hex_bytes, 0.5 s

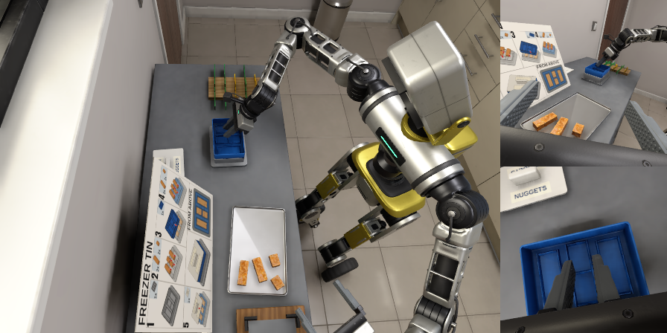R -8 935 661, -52 85 -5, -10 0 100, 23. L 229 808 96, -54 7 84, 84 8 54, 110. Base. Camera 1028, 7 87 48, 100 -8 0

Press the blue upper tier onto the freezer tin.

7187A4992800800800C9C800800800800800800000800800800
